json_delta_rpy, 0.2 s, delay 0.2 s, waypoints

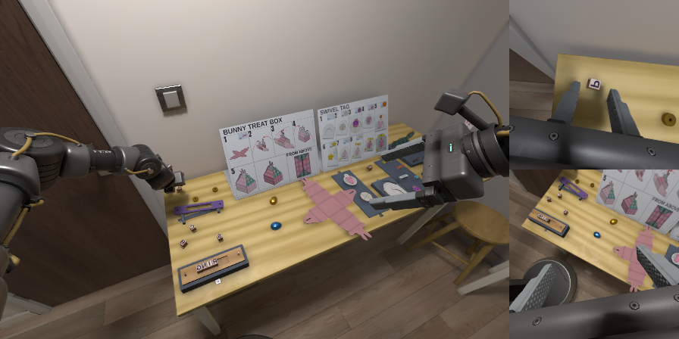R 408 -214 445, 36 50 -79, 90 -42 15, 110. L 672 383 71, 52 17 -84, 32 -95 1, 38. Base. Camera 132 7 723, 71 5 -70, 7 -100 0

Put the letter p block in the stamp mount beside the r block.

{"right": {"position": {"x": -0.4, "y": -0.2, "z": 0.1}}, "left": {"position": {"x": 3.2, "y": -1.5, "z": -8.2}, "rotation": {"roll": 0.5, "pitch": 0.1, "yaw": -3.5}}}
